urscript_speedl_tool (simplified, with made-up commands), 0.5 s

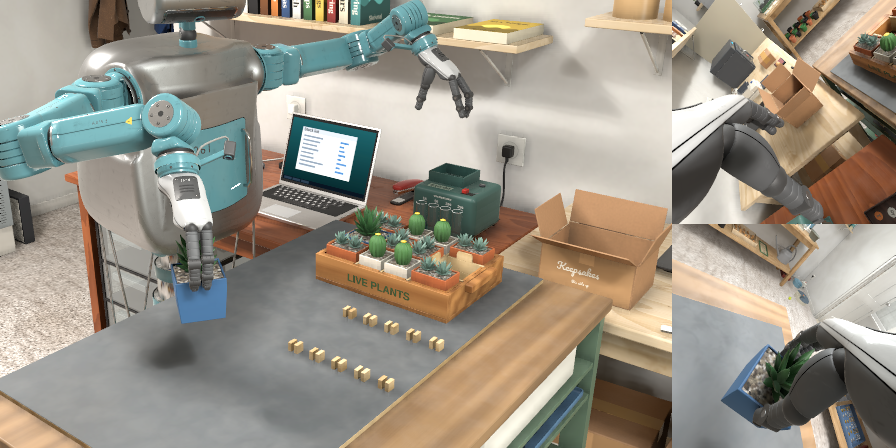R -196 491 1051, -1 100 0, 29 0 -96, 67, tips 15 5 125, 21 87 126, 4 87 126. L 244 432 1802, 0 100 0, -80 0 60, 96, tips 15 12 123, 21 -106 124, 4 -106 125. Base. Camera 695, 0 37 93, 100 -1 0

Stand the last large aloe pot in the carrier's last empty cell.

right: speedl(in_tool([0.054, -0.011, -0.005, 0.00, 0.00, 0.11]), a=5)
right: rq_move(115)
right: set_thumb([0.003, 0.001, 0.000])
right: set_index([0.000, 0.000, 0.000])
right: set_middle([0.000, 0.000, 0.000])
left: speedl(in_tool([0.000, 0.000, 0.000, 0.00, 0.00, 0.00]), a=5)
left: rq_move(0)
left: set_thumb([0.000, 0.000, 0.000])
left: set_index([0.000, 0.000, 0.000])
left: set_middle([0.000, 0.000, 0.000])
set_base([0.000, 0.000, 0.000])
